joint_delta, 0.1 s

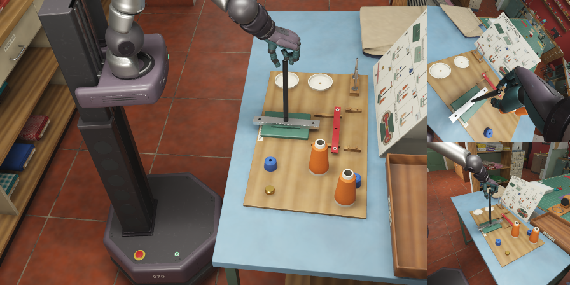R joints -13 18 -40 107 54 39 -72, 528 -96 274, -2 0 -100, 98 20 -1, 13, tips 15 27 125, 15 67 125, 7 43 74, -10 40 66, -22 39 59. Torso joints 774. Base. Camera 465 -1248 1186, -10 68 -73, 99 3 -11

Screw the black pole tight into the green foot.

R631567573402531732208501t500500500i500500500m500500500r500500500l500500499 B500500500
